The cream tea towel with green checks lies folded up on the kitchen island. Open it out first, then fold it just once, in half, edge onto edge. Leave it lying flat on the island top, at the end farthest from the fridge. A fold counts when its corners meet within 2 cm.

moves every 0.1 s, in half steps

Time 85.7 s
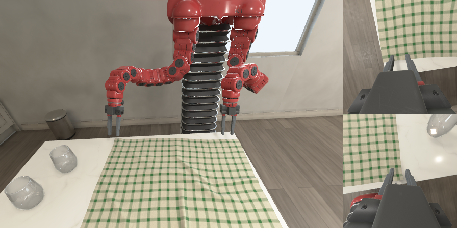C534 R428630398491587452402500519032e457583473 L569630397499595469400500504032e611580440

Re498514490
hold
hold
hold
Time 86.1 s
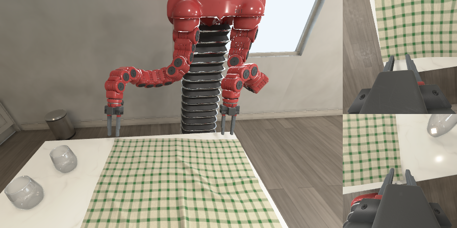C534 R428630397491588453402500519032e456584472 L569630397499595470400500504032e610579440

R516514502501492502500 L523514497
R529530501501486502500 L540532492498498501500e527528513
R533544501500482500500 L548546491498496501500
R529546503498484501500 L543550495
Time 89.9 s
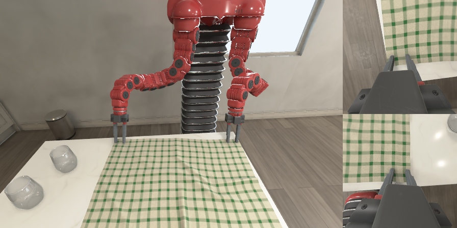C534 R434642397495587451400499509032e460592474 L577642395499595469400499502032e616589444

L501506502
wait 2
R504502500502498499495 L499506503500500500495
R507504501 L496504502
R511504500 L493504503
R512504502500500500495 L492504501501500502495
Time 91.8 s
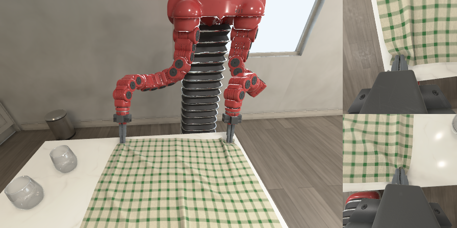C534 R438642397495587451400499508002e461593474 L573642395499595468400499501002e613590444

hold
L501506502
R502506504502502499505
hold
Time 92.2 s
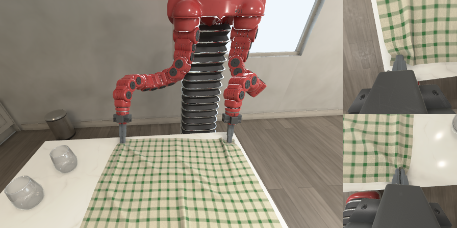C534 R438642397495587451400499508002e461593474 L573642395499595468400499501000e613590444

hold
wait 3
L501498502500500500540
hold
hold
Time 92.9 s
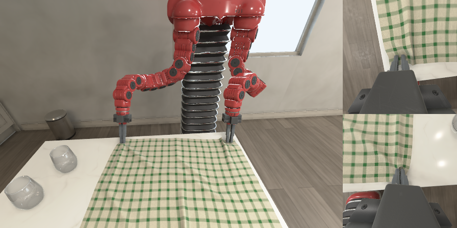C534 R438642397495587452400499509002e461593474 L573642395499595468400499501015e613590444

hold
hold
hold
L500498500
L501494502502500499500
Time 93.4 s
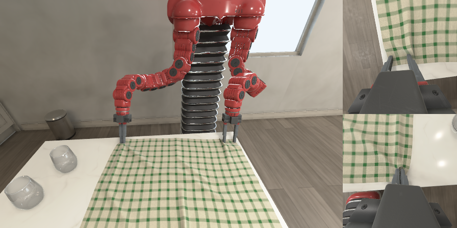C534 R438642397495587452400499509002e461593474 L573642395499595468400499501040e613590444

L501490502
L503482501
L504478500502500499500
L507474501e504478490
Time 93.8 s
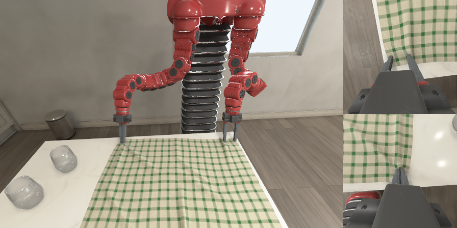C534 R438642397495587452400499509002e461593474 L573640395499595469400499501040e613588443

L507478501e505478491
hold
hold
hold
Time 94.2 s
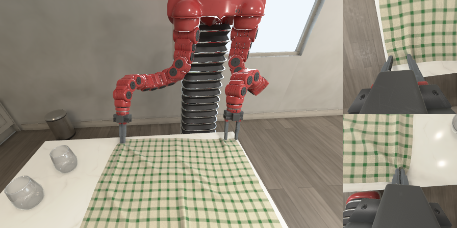C534 R438642397495587452400499509002e461593474 L574637395499595470400500501040e614585442

hold
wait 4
L502508506499494498500
L504518509499488498500
L504522509499488498500
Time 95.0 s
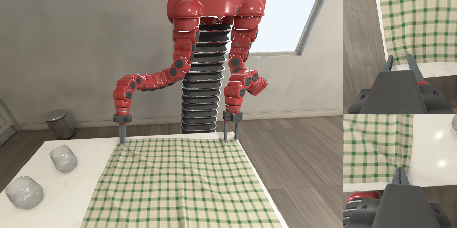C534 R438642397495587452400499509002e461593474 L574639396501595470400501497040e613586443

L503520507
L502514504
hold
hold
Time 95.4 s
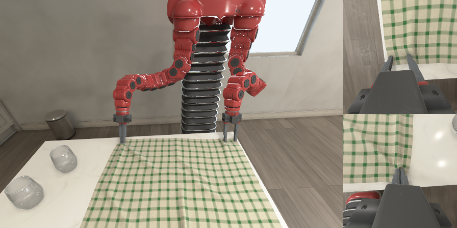C534 R438642397495587452400499509002e461593474 L575642397502595470400501495040e613588444

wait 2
L501500502
L501504502499500503500
L501506502
L501506502
L501506502
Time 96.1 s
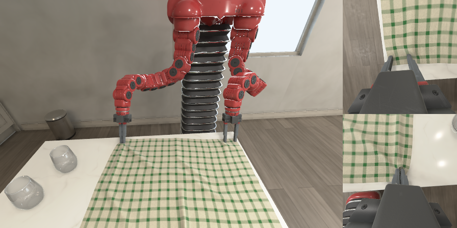C534 R438642397495587451400499509002e461593474 L575642397501595469400500495040e613589444

hold
hold
L501504502
hold
hold
L501504502500500500495
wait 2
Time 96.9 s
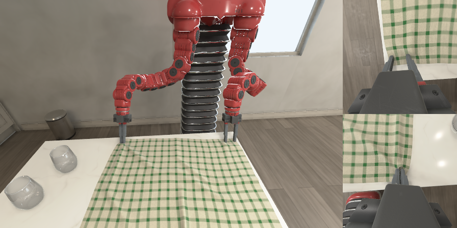C534 R438642397495587451400499509002e461593474 L575642397502595469400500495035e613589444

L500504500500500500495
hold
L500504500503500501495
hold
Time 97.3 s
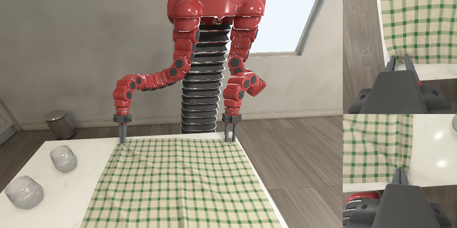C534 R438642397495587451400499509002e461593474 L575642396502595469400500495026e613589444

L501504502501500502495
hold
L501504502500500500495
hold
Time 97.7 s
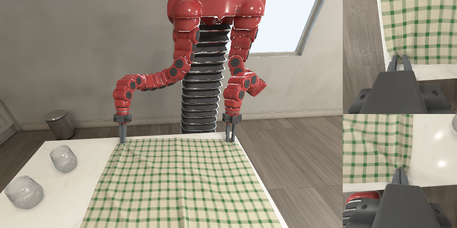C534 R438642397495587451400499509002e461593474 L575642396501595469400500495017e613589444

L501504502500500500495
hold
L501504502500500500497
hold
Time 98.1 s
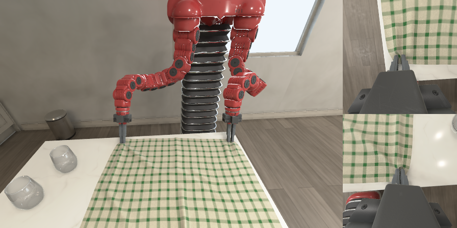C534 R438642397495587451400499509002e461593474 L575642397502595469400500495008e613589444

L498504501500500500497
hold
L499504503501500502497
L501504502
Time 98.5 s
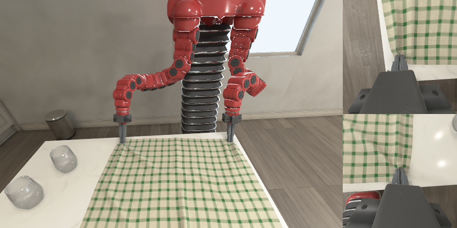C534 R438642397495587451400499509002e461593474 L575642397502595469400500495002e613589444

hold
L501504502500500500505
hold
hold
hold
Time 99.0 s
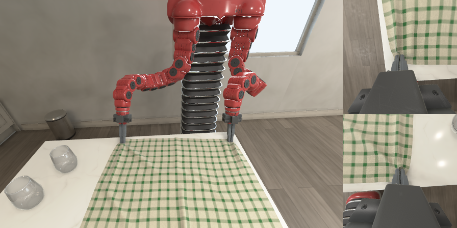C534 R438642397495587451400499509002e461593474 L575642397501595469400500495003e613589444

hold
R503482492497500499490 L502480488498500501490
R502456480494500500500 L501454471494500500500
R500424468485500500500 L499424451485502506500
R494406466477504501500 L495406437478504514500
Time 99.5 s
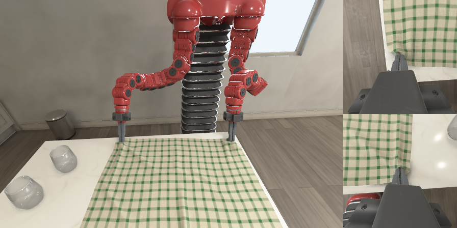C534 R438636394495586449400500509002e460590473 L574636392500594466400499495002e613586442

R488398466471506503500 L490396428475506528500
R482396468465508504500 L485396426476508542500
R478396474463508505500 L479394435482510555500e566480488
R475394482463508505500 L480388448487514564500e573488487
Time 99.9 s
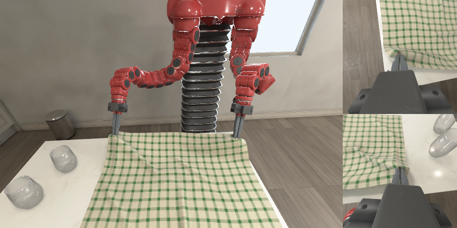C534 R435618388491574434401500513002e457587476 L572618379479586454403477501002e620580439

R476386488461506505500 L479378470492514564500
R477378497461502505500 L481370486497516562500
R479374502461500505500 L480364500501516556500
R478372505461500505500 L481366506504516552500
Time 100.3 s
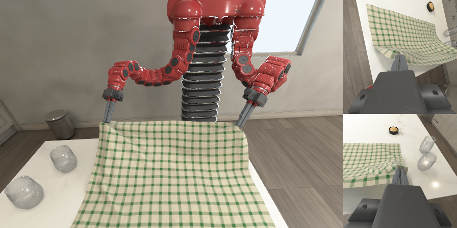C534 R431598386488557419401500515002e454584482 L568597375446572456418444509002e631577435

R479372507464500506500e484476528 L482364508507514549500
R482372508468500507500 L485368511508514546500
R485370511474500504500 L488366514507514543500
R487370516480500504500 L491370521505512537500
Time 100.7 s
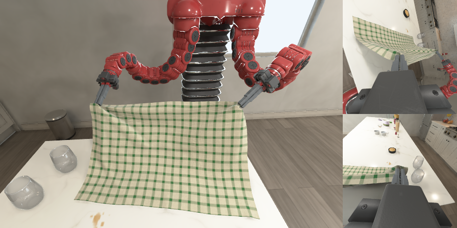C534 R427575387486541410401500516002e451578486 L565573376425555464437423512002e635571429

R489372526484500502500 L493372531503510533500
R489376537488500503500 L493376546503508529500
R490384550492500501500 L495384561502506525500
R491390558494500500500 L494388574501506523500
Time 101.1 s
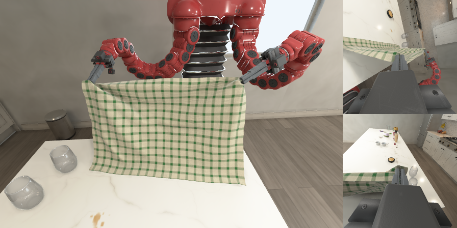C534 R425554392485533407401500516002e445567488 L563551383414541469453413513002e638564426

R494396563 L495396582500506520500
R496402562 L496406580499504518500
R499434546498500501500 L500436556499504513500
Re492480512 L500466530e517486510
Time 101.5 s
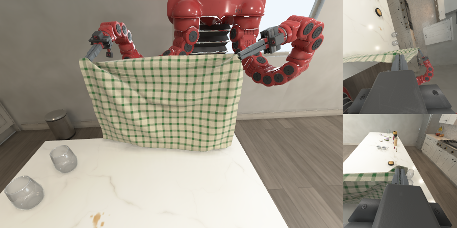C534 R423537403485532406401500515002e441556494 L562535396410532471462409515002e641557427

Re502494504
hold
R501496502
hold
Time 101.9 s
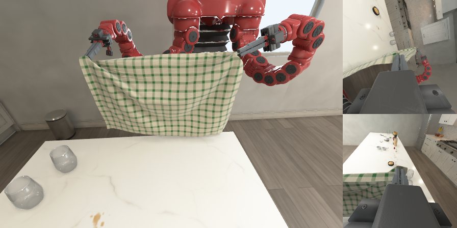C534 R423537403485532406401500515002e441555495 L562534397409531472464408515002e643556429

hold
L503498503
R502496504 L505498502
hold
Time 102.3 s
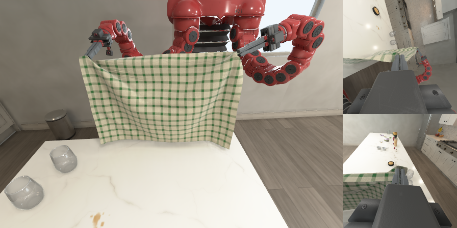C534 R423537403485531406401500515002e441555495 L562534397409531472464408515002e643556429

L506496504
hold
R502496504
L503498503
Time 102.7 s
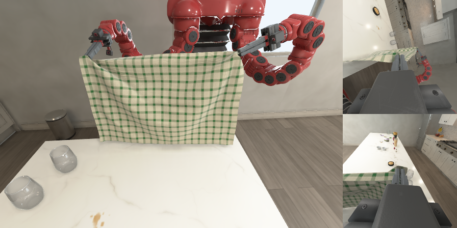C534 R423536403486531406401500515002e441555496 L563534397409531472464408515002e643556429

hold
hold
hold
hold
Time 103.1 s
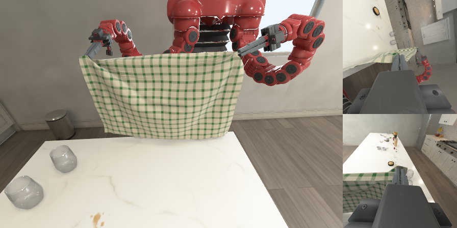C534 R423536403486531406401500515002e441555496 L563534397409531472464408515002e643556429

hold
hold
hold
hold
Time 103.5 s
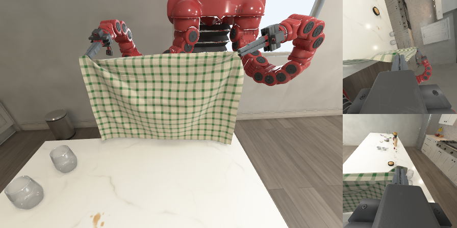C534 R423536403485531406401500515002e441555496 L563534397409531472464408515002e643556429

hold
hold
hold
hold
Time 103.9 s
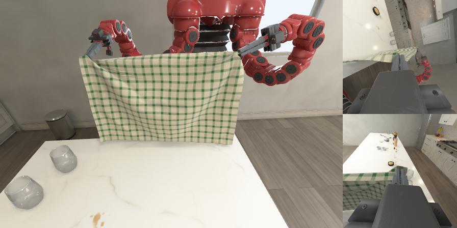C534 R423536403485531406401500515002e441555496 L563534397409531472464408515002e643556429

hold
hold
hold
hold
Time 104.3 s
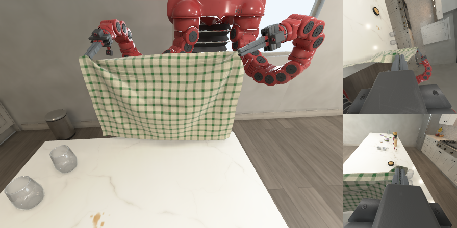C534 R423536403485531406401500515002e441555496 L563534397409531472464408515002e643556429

hold
hold
hold
hold
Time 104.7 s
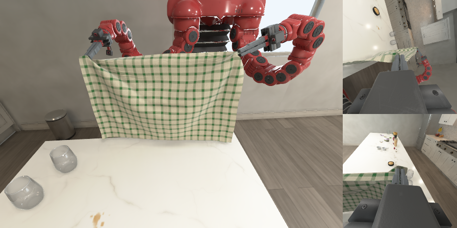C534 R423536403485531406401500515002e441555496 L563534397409531472464408515002e643556429

hold
hold
hold
hold
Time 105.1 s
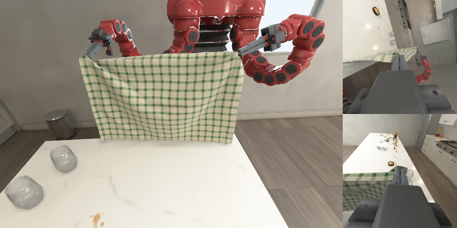C534 R423536403485531406401500515002e441555496 L563534397409531472464408515002e643556429

hold
hold
hold
hold
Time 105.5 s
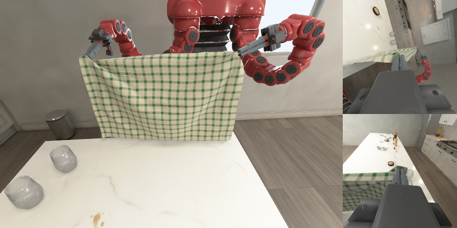C534 R423536403485531406401500515002e441555496 L563534397409531472464408515002e643556429

hold
hold
hold
hold
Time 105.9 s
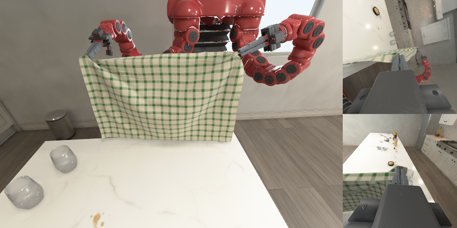C534 R423536403485531406401500515002e441555496 L563534397409531472464408515002e643556429

hold
hold
hold
hold
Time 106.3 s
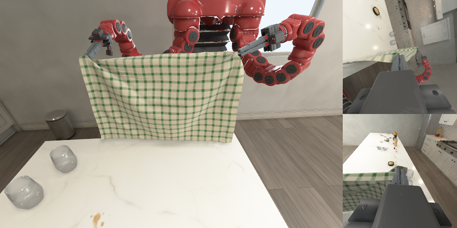C534 R423536403485531406401500515002e441555496 L563534397409531472464408515002e643556429

hold
R500524470500504500500 L506526472490494498500
R502552436500508500500 L510554440482486494500
R505572407501512502500 L510572409474478489500
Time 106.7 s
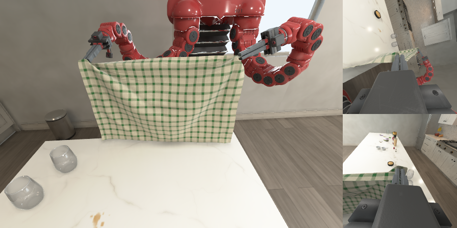C534 R423540399484531406401501517002e442558492 L563538393411531467462409518002e643559429

R505574398499514503500 L510572398469474487500
R506564396499514503500 L509566392464470482500
R506560396498514501500 L509560390463468479500
R505558396499514503500 L508556388463466474500
